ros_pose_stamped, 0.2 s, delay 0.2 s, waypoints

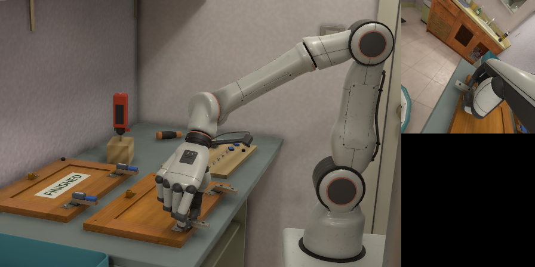R 421 145 821, 5 1 -100, 26 97 3, 4, tips 24 49 154, 26 83 156, 9 64 89, -14 61 80, -31 59 72. Camera 274 1383 1391, 10 -96 -26, -99 -11 3
pose: {position: {x: 0.4208, y: 0.1447, z: 0.8210}, orientation: {x: 0.130, y: 0.991, z: 0.010, w: 0.026}}
gripper: {position: 0.0036}
thumb: {thumb_x: 0.0244, thumb_y: 0.0486, thumb_z: 0.1538}
index: {index_x: 0.0255, index_y: 0.0828, index_z: 0.1563}
middle: {middle_x: 0.0092, middle_y: 0.0642, middle_z: 0.0886}
ring: {ring_x: -0.0143, ring_y: 0.0606, ring_z: 0.0798}
little: {little_x: -0.0311, little_y: 0.0594, little_z: 0.0724}

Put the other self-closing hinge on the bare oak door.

pose: {position: {x: 0.4208, y: 0.1445, z: 0.8212}, orientation: {x: 0.130, y: 0.991, z: 0.010, w: 0.026}}
gripper: {position: 0.0089}
thumb: {thumb_x: 0.0243, thumb_y: 0.0443, thumb_z: 0.1540}
index: {index_x: 0.0254, index_y: 0.0857, index_z: 0.1565}
middle: {middle_x: 0.0092, middle_y: 0.0633, middle_z: 0.0892}
ring: {ring_x: -0.0148, ring_y: 0.0606, ring_z: 0.0801}
little: {little_x: -0.0304, little_y: 0.0594, little_z: 0.0724}
